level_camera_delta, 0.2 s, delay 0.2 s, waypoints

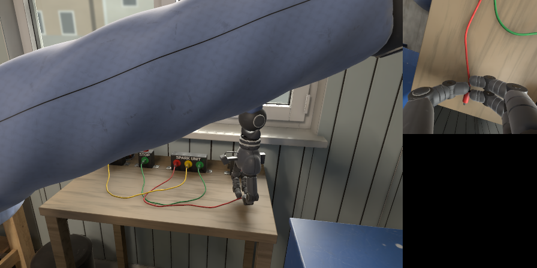R 142 447 661, -1 100 0, -15 -1 99, 0, tips 0 -13 158, 15 8 159, -15 10 160. Base. Camera 467, 1 34 94, 100 -2 0

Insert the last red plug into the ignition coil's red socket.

R499476514500465500500t500502499i500499499m500497499 B500500500
